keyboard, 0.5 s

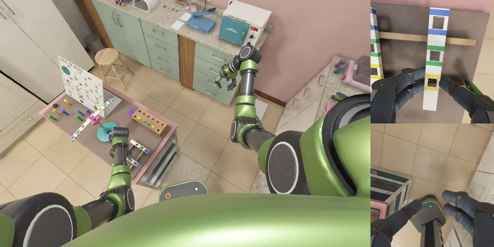R 229 712 584, 4 100 1, 98 -4 -17, 30, tips 0 -24 145, 12 23 147, -12 23 147. L -371 956 237, 0 100 0, -54 0 -84, 16, tips 0 17 143, 12 -16 146, -12 -16 146. Base. Camera 1020, 0 90 44, 100 0 0

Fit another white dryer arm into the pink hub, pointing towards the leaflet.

L> a1 r5 x15
